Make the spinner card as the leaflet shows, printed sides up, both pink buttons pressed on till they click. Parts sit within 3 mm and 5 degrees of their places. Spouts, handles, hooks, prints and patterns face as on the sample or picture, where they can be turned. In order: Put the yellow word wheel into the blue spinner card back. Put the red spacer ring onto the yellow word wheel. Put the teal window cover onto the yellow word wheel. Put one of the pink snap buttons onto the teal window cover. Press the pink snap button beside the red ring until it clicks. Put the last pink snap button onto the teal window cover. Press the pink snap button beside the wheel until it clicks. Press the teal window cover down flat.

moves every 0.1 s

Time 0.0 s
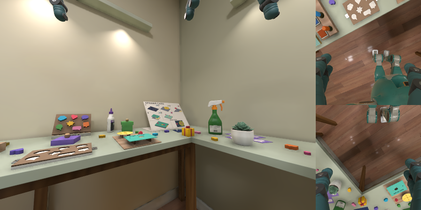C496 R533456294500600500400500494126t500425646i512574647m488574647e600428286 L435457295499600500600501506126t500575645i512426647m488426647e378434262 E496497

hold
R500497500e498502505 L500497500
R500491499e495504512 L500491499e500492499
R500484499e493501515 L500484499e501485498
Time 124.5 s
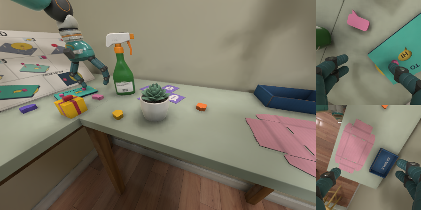C531 R587470304500600500488500599100t500441646i512558646m488558647e632436251 L435538356514599503402514488072t500545644i512456647m488456647e397455290 E494531

hold
hold
L503521498
L504521498
L500522497t500501503
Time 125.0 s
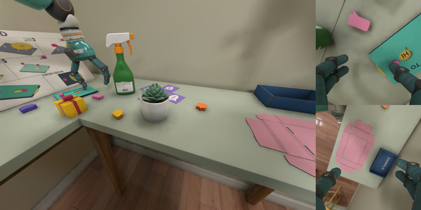C531 R587470304500600500488500599100t500441646i512558646m488558647e632436251 L436538356513599503402513488073t500547645i512456647m488456647e397455291 E494531

L496522497
L497522499t500499502
L500522499
L502522495
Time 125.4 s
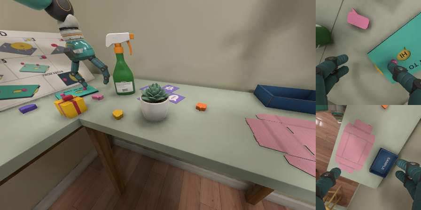C531 R587470304500600500488500599100t500441646i512558646m488558647e632436251 L435538357513599503402514488070t500543646i512456647m488456647e397455291 E494531

L501522491t500503501e493509497
L500522493e494509497
L499522496t500505501
hold
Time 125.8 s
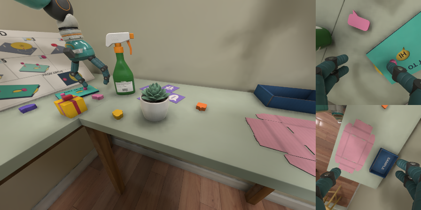C531 R589469304500600500488500599100t500441646i512558646m488558647e633435251 L437537356514599503402514488069t500542645i512456647m488456647e399454291 E494531

L500522497t500507502
Lt500507502
Lt500508502
L499521497
L499516497498501496500
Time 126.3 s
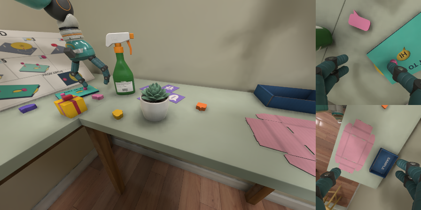C531 R589468305500600500488500599100t500441646i512558646m488558647e634435252 L438536355514599503402514487070t500543646i512456647m488456647e400453290 E494531

L498510498498500498500t500508501
L498505498499500499500t500509501
L498501498499500499500
L499498499499500499500t500505500
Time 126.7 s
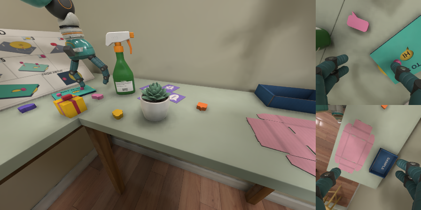C531 R589468304500600500488500599100t500441646i512558646m488558647e634435251 L437536355511599501401511488078t500551647i512456647m488456647e400453291 E494531

L500496500500500499500t500501500
Lt500496499
L500499500t500494499
hold
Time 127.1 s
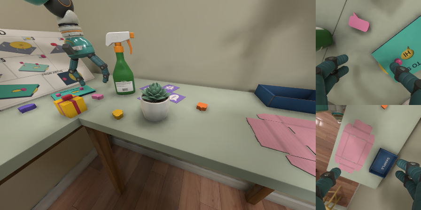C531 R589468304500600500488500599100t500441646i512558646m488558647e634435251 L437535355512599501401512488074t500547646i512456647m488456647e400452290 E494531

hold
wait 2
L500501499
L499502499
hold
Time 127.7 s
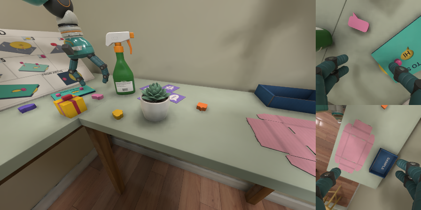C531 R589469304500600500488500599100t500441646i512558646m488558647e634435251 L437535355512599501401512488073t500546646i512456647m488456647e399452290 E494531

L500501500
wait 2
L499499500t500494494i500508489m500508489
L497498499500500501500t500490489i500512484m500512484
L494499498500500502500t500489485i500511486m500510486
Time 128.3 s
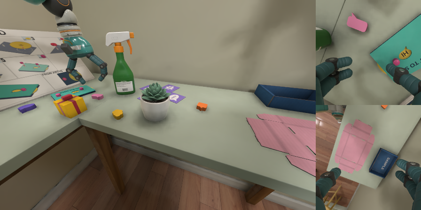C531 R589469304500600500488500599100t500441646i512558646m488558647e634435251 L436535355511599501401511488053t500537638i512467634m488467635e399452290 E494531

L491501498499500503500t500490489i500510493m500510493
L488502497499500503500i500510498m500510498
L487503497500500503500i500512499m500512499
L487504497500500503500t500497500i500505500m500505500
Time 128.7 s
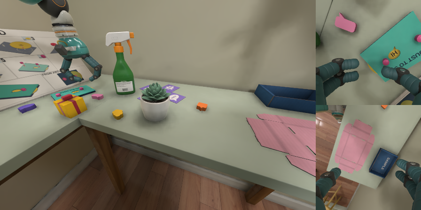C531 R589469304500600500488500599100t500441646i512558646m488558647e634435251 L431536354507600501401507488033t500529629i512479630m488479630e398451289 E494531

L487505496499500503500t500494500i500505500m500505500
L487506496499500504500t500493500m500503500
L488507497499500504500
L489508498t500496500
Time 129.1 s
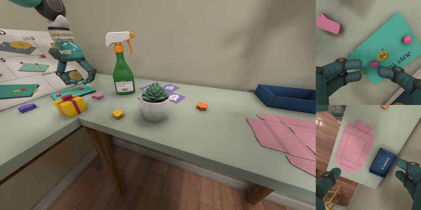C531 R589469304500600500488500599100t500441646i512558646m488558647e634435251 L425538352502600499401501488023t500523629i512482630m488482630e397452288 E494531

L491509498500500502500t500496500
L495509499t500501500
L499510500t500499499i500502499m500502499
L501509500t500498500i500501500m500501500
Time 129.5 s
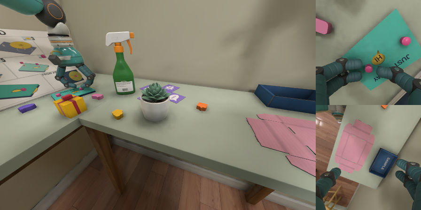C531 R589469304500600500488500599100t500441646i512558646m488558647e634435251 L423543352500600499401500488021t500521629i512483630m488483630e396454288 E494531

L501507500t500497500
L500505500t500497501i500503501m500503501
L500503500t500495500i500504500m500504500
Li500505500m500505500
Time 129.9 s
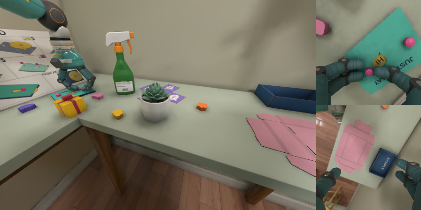C531 R589469304500600500488500599100t500441646i512558646m488558647e634435251 L423544352500600499401500488013t500516629i512486631m488486631e397455289 E494531

L500501500t500496500i500505500m500505500
Lt500496500i500505500m500505500
L500501500t500499500i500505500m500501500
Lt500502500i500505500m500499500
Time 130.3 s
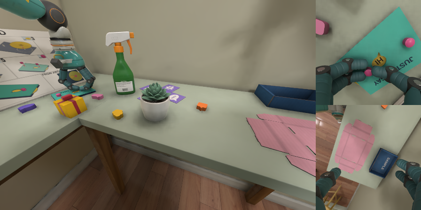C531 R589469304500600500488500599100t500441646i512558646m488558647e634435251 L423544352500600499401500488007t500514630i512492631m488489631e397455289 E494531

Lt500500499i500502500m500501500
Lt500498499i500500499m500503499
Lt500495498i500501498m500505498
Lt500494497i500502498
L500498500t500495498m500505498
L500496500m500506497
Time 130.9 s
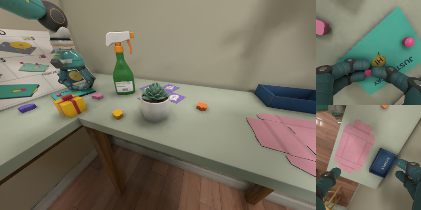C531 R589469304500600500488500599100t500441646i512558646m488558647e634435251 L423544352500600499401500488004t500512629i512495629m488489631e397455289 E494531

Li500501500
L500498500t500495498i500501500m500507497
Li500501500
hold
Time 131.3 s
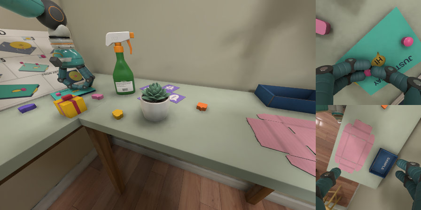C531 R589469304500600500488500599100t500441646i512558646m488558647e634435251 L423543352500600499401500488003t500512629i512496629m488488632e396454289 E494531

L500501500t500494496i500502499m500509495
L500503500t500489493i500506497m500513492
L500505500m500512494
Lt500497498i500500499m500504498
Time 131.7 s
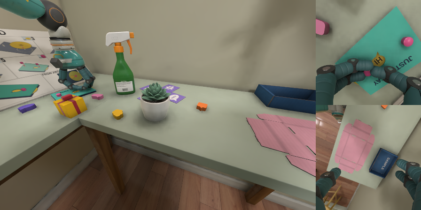C531 R589469304500600500488500599100t500441646i512558646m488558647e634435251 L423544352500600499401500488000t500511629i512500627m488488632e397455289 E494531

Lt500501500i500495502m500499500
Lt500503500i500494502m500498500
Lt500504500i500494502m500497500
L500501500t500505500i500494501m500496500
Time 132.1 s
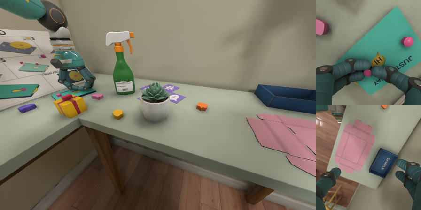C531 R589469304500600500488500599100t500441646i512558646m488558647e634435251 L423545352500600499401500488007t500514629i512495628m488486632e397455289 E494531

Lt500505500i500490501m500495499
Lt500503500i500491501m500495499
Lt500501500i500493501m500497499
Li500497501m500501500
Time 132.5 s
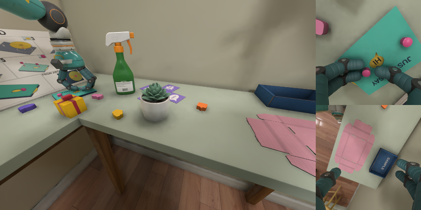C531 R589469304500600500488500599100t500441646i512558646m488558647e634435251 L423545352500600499401500488018t500518629i512485630m488481630e397455289 E494531

hold
Li500499501
L500499500
hold
hold
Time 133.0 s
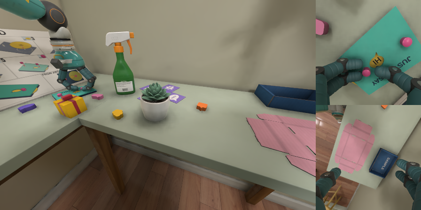C531 R589469304500600500488500599100t500441646i512558646m488558647e634435251 L423545352500600499401500488018t500518629i512483631m488483631e397455289 E494531

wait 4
L500499501
hold
L500500500
hold
L500499500t500504500i500495500m500496500
L500495500t500512500i500487500m500487500
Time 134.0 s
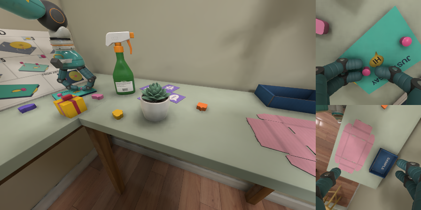C531 R589469304500600500488500599100t500441646i512558646m488558647e634435251 L423544352500600499401500488020t500519629i512482631m488482631e397455289 E494531

L500490500t500516504i500480508m500480508
L500483500t500518512i500480514m500480514
L500477500t500520515i500480514m500480514
L500470498
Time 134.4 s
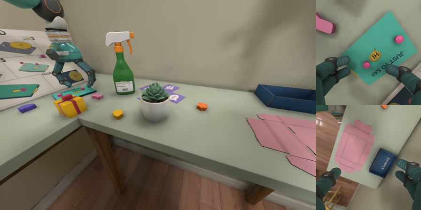C531 R589469304500600500488500599100t500441646i512558646m488558647e634435251 L423537352500600499401500488066t500541641i512458644m488458644e396451288 E494531

L499463496i500494503m500494503e494478491
L498460492e492477490
L496460489e491478487
L496465488e491481487
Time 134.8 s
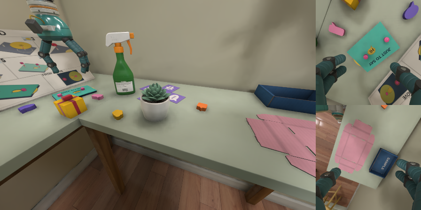C531 R589469304500600500488500599100t500441646i512558646m488558647e634435251 L422520349500600500401500488080t500549646i512452647m488452647e392442283 E494531

L497472489
L498479492t500501500
L498485494
L499492497
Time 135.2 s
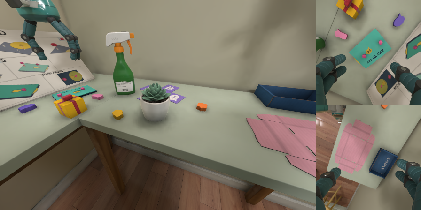C531 R589469304500600500488500599100t500441646i512558646m488558647e634435251 L421510345500600500401500488080t500549646i512452647m488452647e389437279 E494531

L500498499
hold
hold
L500500500
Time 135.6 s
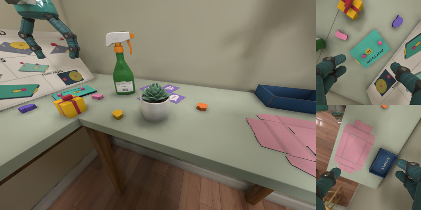C531 R589469304500600500488500599100t500441646i512558646m488558647e634435251 L421509345500600499401500488080t500549646i512452647m488452647e389437278 E494531

hold
hold
hold
hold
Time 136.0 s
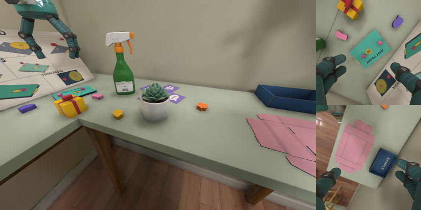C531 R589469304500600500488500599100t500441646i512558646m488558647e634435251 L421509345500600499401500488080t500549646i512452647m488452647e389437278 E494531

done
